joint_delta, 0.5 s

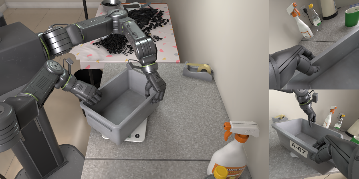R joints 95 -14 -99 122 -141 80 -44, 254 235 116, -9 47 -88, 95 30 7, 8, tips 13 30 104, 18 52 106, 1 50 105, -10 47 102, -24 47 92. L joints 120 98 -118 123 79 -61 37, 422 374 115, -7 -22 -97, -99 -7 9, 8, tips 13 -25 104, 17 -47 106, 4 -44 103, -10 -43 102, -24 -45 92. Torso joints 707. Camera 834 -103 737, -54 51 -67, 69 72 -1

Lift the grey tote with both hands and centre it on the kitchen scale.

R554514548513563497492541t500478501i500518500m502520500r500524500l500525500 L526497545493542442488543t500518500i500476500m499473502r500471500l501472499
